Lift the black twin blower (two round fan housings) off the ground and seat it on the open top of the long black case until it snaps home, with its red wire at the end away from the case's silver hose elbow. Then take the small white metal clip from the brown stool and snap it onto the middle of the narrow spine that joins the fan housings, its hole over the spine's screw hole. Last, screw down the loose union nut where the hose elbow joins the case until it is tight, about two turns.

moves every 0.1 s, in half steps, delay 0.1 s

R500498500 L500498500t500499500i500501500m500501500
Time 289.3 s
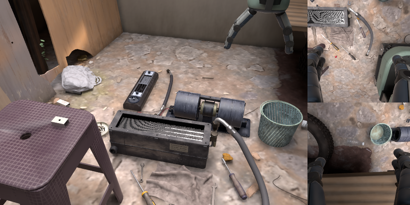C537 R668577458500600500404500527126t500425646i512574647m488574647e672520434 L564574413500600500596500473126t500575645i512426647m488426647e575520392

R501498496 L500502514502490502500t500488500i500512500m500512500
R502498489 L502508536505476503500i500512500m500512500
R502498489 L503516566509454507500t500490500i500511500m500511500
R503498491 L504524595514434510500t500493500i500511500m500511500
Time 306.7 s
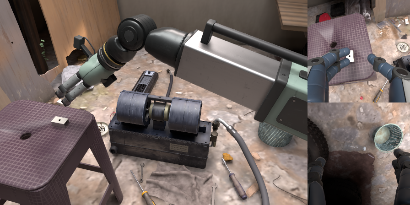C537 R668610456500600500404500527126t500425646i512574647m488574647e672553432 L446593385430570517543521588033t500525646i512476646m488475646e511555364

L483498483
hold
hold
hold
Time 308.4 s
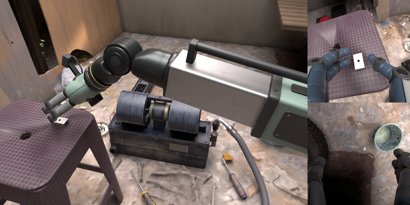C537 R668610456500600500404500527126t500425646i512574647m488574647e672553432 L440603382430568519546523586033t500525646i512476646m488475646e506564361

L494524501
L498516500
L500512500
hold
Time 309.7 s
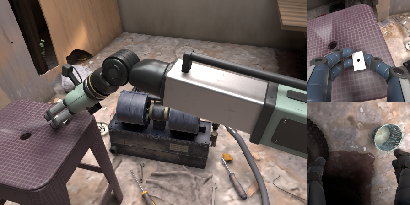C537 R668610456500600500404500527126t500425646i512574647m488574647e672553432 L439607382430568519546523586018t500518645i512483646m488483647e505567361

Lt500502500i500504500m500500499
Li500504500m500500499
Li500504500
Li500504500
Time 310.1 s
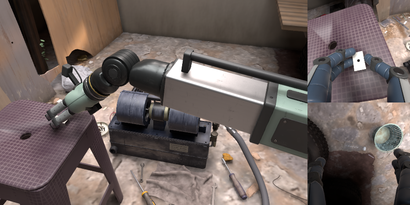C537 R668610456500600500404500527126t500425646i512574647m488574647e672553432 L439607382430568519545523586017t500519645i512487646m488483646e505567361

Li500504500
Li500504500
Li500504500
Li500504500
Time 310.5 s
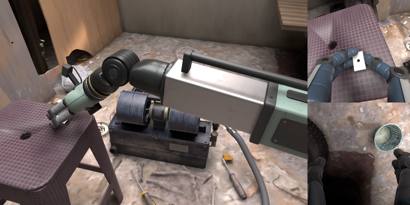C537 R668610456500600500404500527126t500425646i512574647m488574647e672553432 L439607382430568519545523586014t500519645i512492646m488483646e505567361

Li500499500
Lt500494498i500504498m500505498
Lt500487495i500509495m500511496
Lt500483493i500513494m500514495
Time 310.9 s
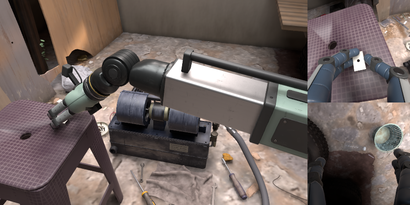C537 R668610456500600500404500527126t500425646i512574647m488574647e672553432 L439608382430568519545523586009t500516644i512496644m488483646e505568361

Lt500491497i500505498m500511497
Lt500497500i500498502m500508498
Lt500495499i500497502m500511497
Lt500493497i500499500m500512495
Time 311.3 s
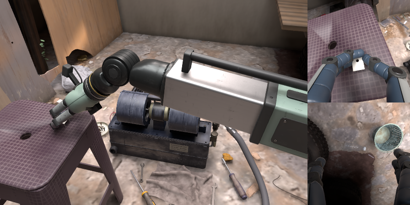C537 R668610456500600500404500527126t500425646i512574647m488574647e672553432 L439607382430568519546523586007t500515644i512500643m488483647e505567361

Lt500496498i500498500m500508497
Lt500495498i500500501m500510497
L500490500
L500476498
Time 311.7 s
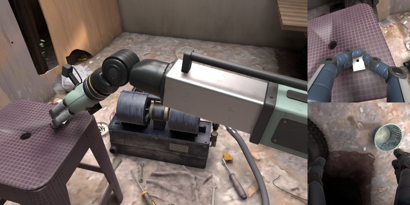C537 R668610456500600500404500527126t500425646i512574647m488574647e672553432 L439607382430568519546523586007t500516644i512499644m488483646e505567361

L507458505t500493498i500501499
L517446515t500494498
L539450540498500500500
L564464568i500499500
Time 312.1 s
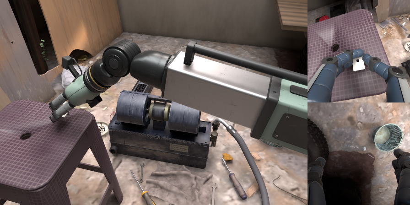C537 R668610456500600500404500527126t500425646i512574647m488574647e672553432 L441600384429568519545523586007t500516644i512501643m488483647e507562362

L584482593498498500500i500499501
L593492606498498502500
L595498610498498502500
L597500610496498501500
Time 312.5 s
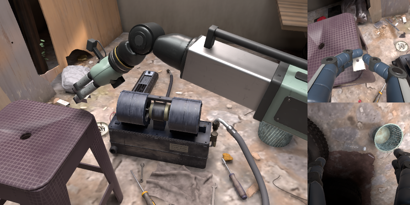C537 R668610456500600500404500527126t500425646i512574647m488574647e672553432 L455599400429568518544524586007t500516644i512499644m488483647e520560376

L597506610
L597512608498498500500
L595524606498498500500
L592538604498498500500
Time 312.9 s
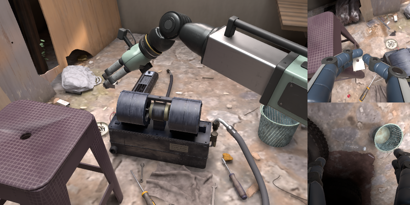C537 R668610456500600500404500527126t500425646i512574647m488574647e672553432 L471601418428568515543526586007t500516644i512500644m488483647e533562391

L590552601498498500500
L587564597498498500500
L584570593
L582574592
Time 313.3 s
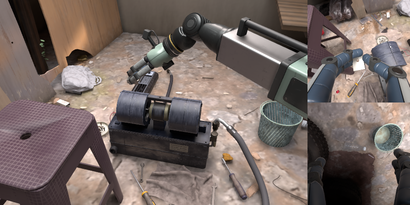C537 R668610456500600500404500527126t500425646i512574647m488574647e672553432 L485610434428568514542527587007t500516644i512500644m488483647e544570406

L582578590498498500500
L580580588
L570578578
L554568558
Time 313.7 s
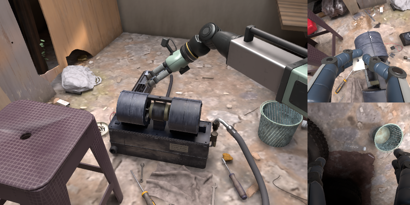C537 R668610456500600500404500527126t500425646i512574647m488574647e672553432 L498624448428568512541528587007t500516644i512500644m488483647e555581419

L535560537
L519556519
L507552507
L502542502
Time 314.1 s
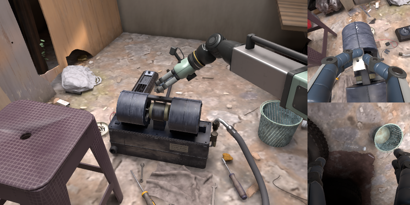C537 R668610456500600500404500527126t500425646i512574647m488574647e672553432 L502634453428568512541528587007t500516644i512500644m488483647e558589423

L502528500
hold
L500504500
hold
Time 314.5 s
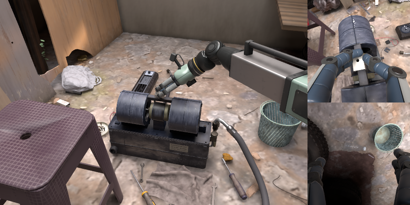C537 R668610456500600500404500527126t500425646i512574647m488574647e672553432 L503638453428568512541528587007t500516644i512500644m488483647e558593423

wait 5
L500496498
hold
hold
L500498500500498500500
L500500500
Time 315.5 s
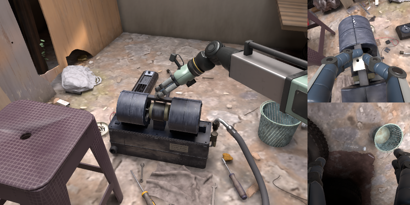C537 R668610456500600500404500527126t500425646i512574647m488574647e672553432 L502638453428568512541528587007t500516644i512500644m488483647e558593423

L500504500
L500506500
L500508500
L500510500
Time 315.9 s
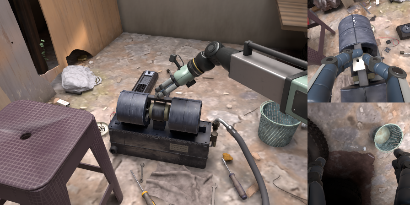C537 R668610456500600500404500527126t500425646i512574647m488574647e672553432 L502639453428568512541528587007t500516644i512500644m488483647e558594424

L500510500
L500498500t500493498i500502499m500513496
Lt500491497i500504498m500514495
hold
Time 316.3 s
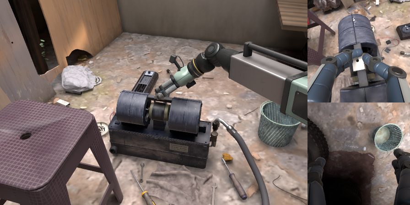C537 R668610456500600500404500527126t500425646i512574647m488574647e672553432 L502639453428568512540528587007t500515644i512499644m488483647e558594423

hold
Li500502500
hold
Lt500490496m500515494
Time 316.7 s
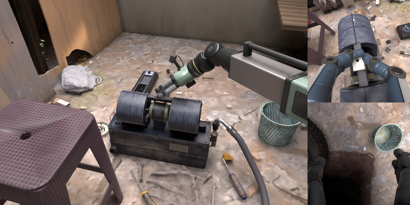C537 R668610456500600500404500527126t500425646i512574647m488574647e672553432 L502639453428568512541528587006t500515644i512502643m488483647e558594424

L500494500t500488495i500502499m500517493
L500490500t500486494i500504498m500519492
L500488500t500489496i500501500m500516494
Lt500493498i500497502m500514495
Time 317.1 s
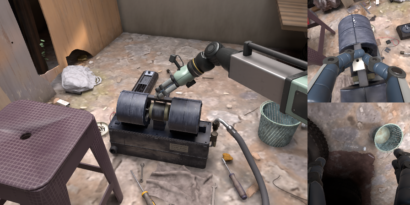C537 R668610456500600500404500527126t500425646i512574647m488574647e672553432 L502638453428568512541528587004t500515644i512503642m488483647e558593424

Lt500496499i500497502m500511496
Lt500495498i500498500
Li500499500
hold
